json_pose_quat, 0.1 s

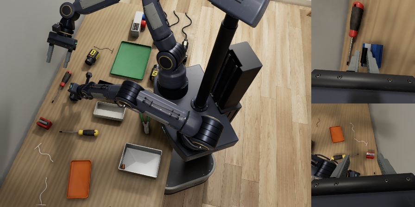R 564 -298 356, 51 60 -62, 83 -54 17, 64. L 560 -335 53, 45 -56 -69, -68 29 -67, 16. Base. Camera 415 501 1290, -18 -44 -88, -95 32 4
{"right": {"position": [0.564, -0.298, 0.356], "rotation": [0.139, -0.772, -0.461, -0.415], "gripper": 0.064}, "left": {"position": [0.560, -0.335, 0.053], "rotation": [0.060, -0.456, 0.800, -0.386], "gripper": 0.016}, "base": [0.000, 0.000, 0.000]}

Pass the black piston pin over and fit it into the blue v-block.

{"right": {"rotation": [0.138, -0.772, -0.462, -0.415]}, "left": {"position": [0.555, -0.334, 0.056], "rotation": [0.060, -0.455, 0.800, -0.386]}}
